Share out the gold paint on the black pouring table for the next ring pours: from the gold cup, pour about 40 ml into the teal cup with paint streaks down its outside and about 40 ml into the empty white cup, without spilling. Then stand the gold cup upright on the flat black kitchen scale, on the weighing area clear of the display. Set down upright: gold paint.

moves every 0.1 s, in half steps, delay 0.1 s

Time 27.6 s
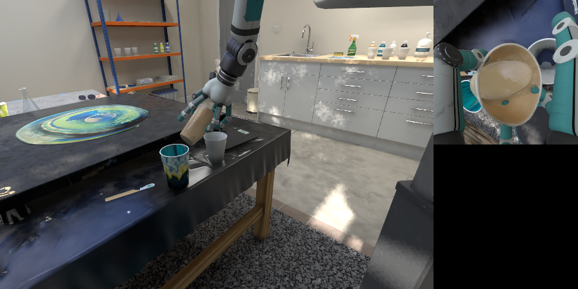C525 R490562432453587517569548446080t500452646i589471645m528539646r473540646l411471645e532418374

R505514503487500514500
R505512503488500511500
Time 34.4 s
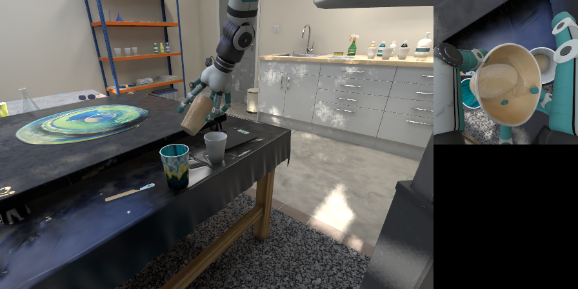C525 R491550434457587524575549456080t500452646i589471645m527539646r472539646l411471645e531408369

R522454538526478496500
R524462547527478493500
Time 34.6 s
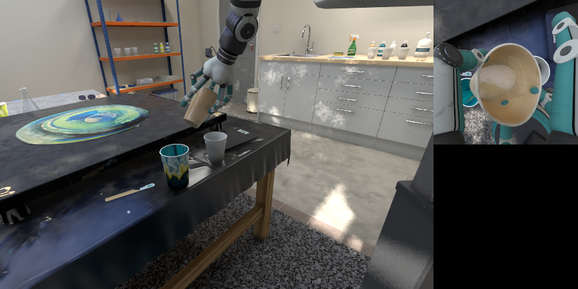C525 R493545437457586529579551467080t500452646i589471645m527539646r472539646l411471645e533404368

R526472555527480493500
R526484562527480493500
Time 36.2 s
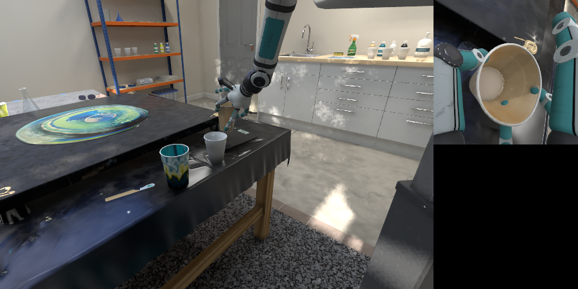C525 R513571486457566562588516544080t500452646i589471645m527539646r472539646l411471645e545452381

R502532500t500519495m490485496r511485496
R500520500t500507499m497495499r504495499
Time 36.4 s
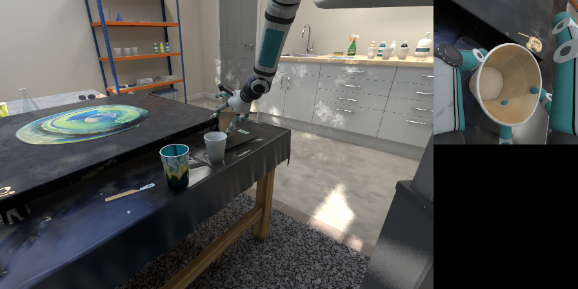C525 R513576487457565563588515544080t500452646i589471645m527539646r472539646l411471645e545458380

R500512498t500499500m500500501r500501500
R499504496m501500500
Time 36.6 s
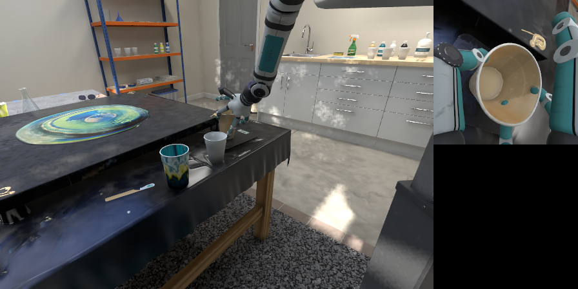C525 R513578487457565563588515544081t500452646i589471645m527540646r472540647l411471645e546461380

Rm500500499r499500500
R500500498t500501500r499500500
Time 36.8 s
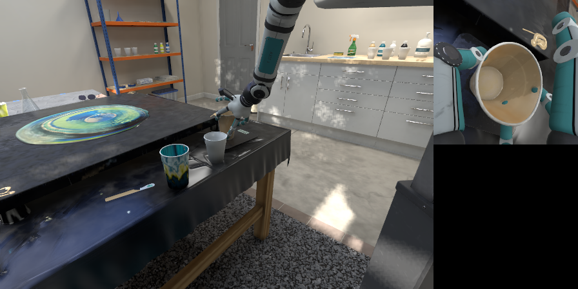C525 R513579487457565563588515544085t500449647i589471645m528541647r472541647l411471645e546462379

Rt500499500m501502500r498501500
Rt500495500i508497496m504505500r495505500l492498496
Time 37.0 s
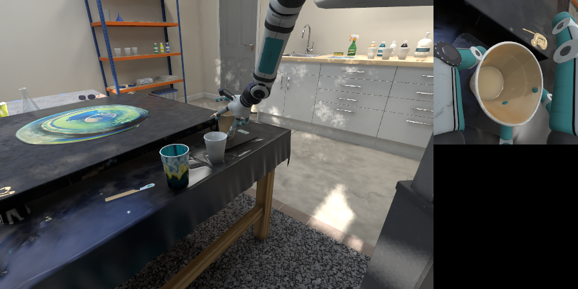C525 R513579487458565563588515544086t500448647i589471645m529542646r471542647l411471645e545462379

Rt500491499i513496492m507509500r492508499l485495491
Rt500488500i516494489m507509500r492509500l484495490
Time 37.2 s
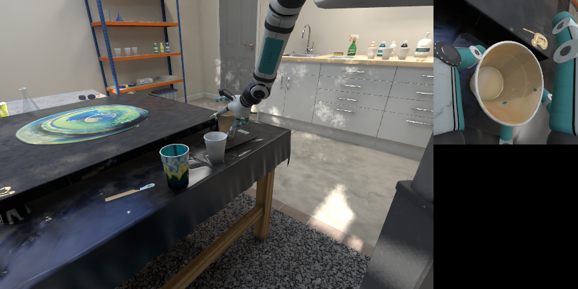C525 R513579487458565563588515544090t500447647i591471645m530543646r470543647l410470645e545462379

Rt500493500i514495489m505505500r496506500l485496490
Ri511496491l490497493
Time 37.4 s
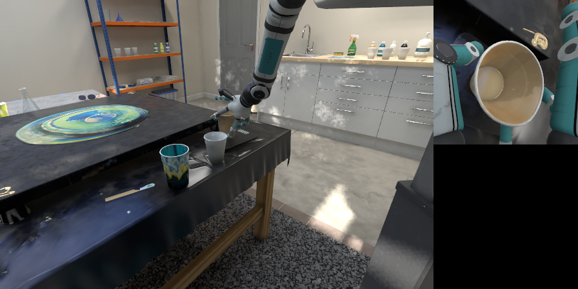C525 R513579487458565563588515544105t500439646i600468639m535549646r464549646l399467638e546462379

Ri507498494l493498494
Ri504499496m501501500
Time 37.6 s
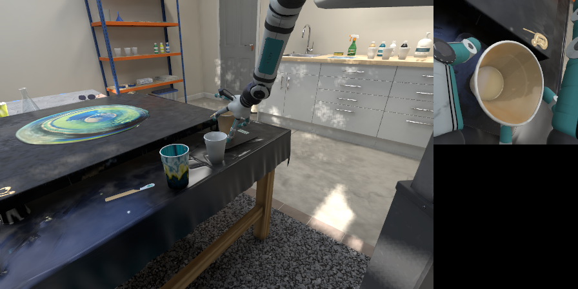C525 R513579487458565563588515544110t500437646i608465633m537551646r463551647l391465633e546462379

R503492495t500496500m503504500r497503500l497499497
R508488490t500493500i502499499m505506500r495506500
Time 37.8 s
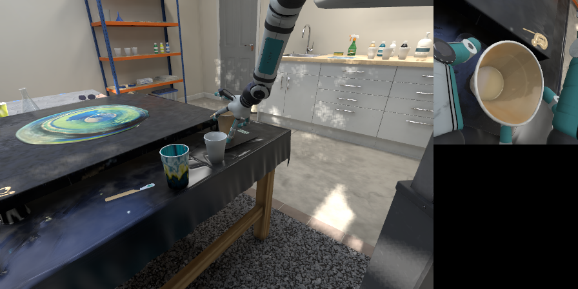C525 R513579487457565563588515544111t500437646i611464630m537551646r463551647l390464632e546462380

R513480484t500490500i500500501m506508500r494508500
R515474478t500489500i501500500m506509500r493509500
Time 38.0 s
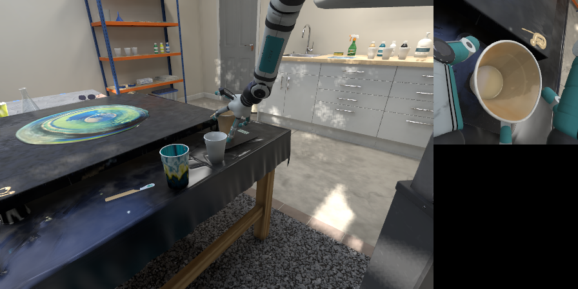C525 R514578486458565563588515544117t500433647i612464629m539554646r461554647l389464631e546460380

R518464473t500490500m507509500r493509500
R521460468t500491500m506508500r494508500
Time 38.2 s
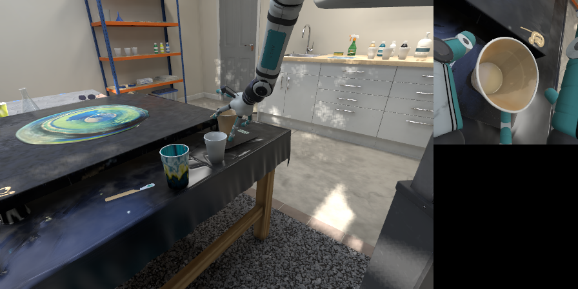C525 R516575484458565563589515544131t500426647i613463629m543559647r457559647l389464631e547455380

R524452463t500492500
R526444456t500496500
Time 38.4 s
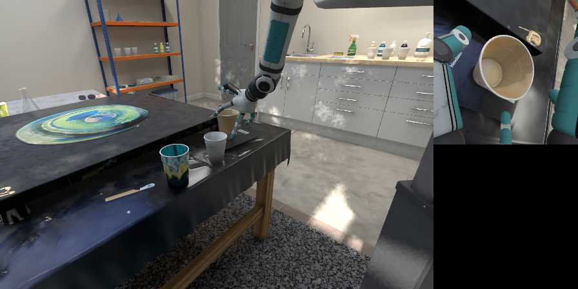C525 R518571481458565563589515544144t500420647i613463629m547564647r453565647l388464630e548448381

R526440456
R524440457t500501500
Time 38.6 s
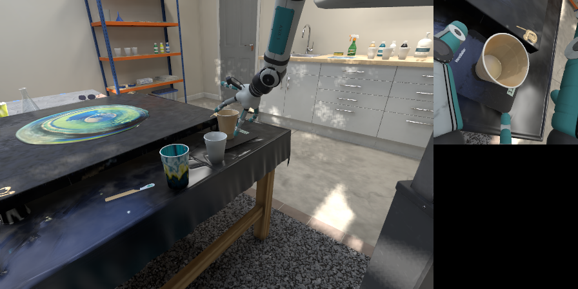C525 R521565476458565563589515544151t500416647i613463629m549567647r451567647l388464630e550439381

R521444462
R519450468
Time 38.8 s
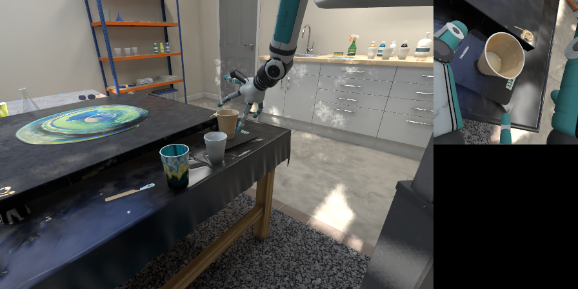C525 R524559472458565563589515544151t500416647i613463629m549567647r451567647l388464630e551431380

R514460474
R511468479
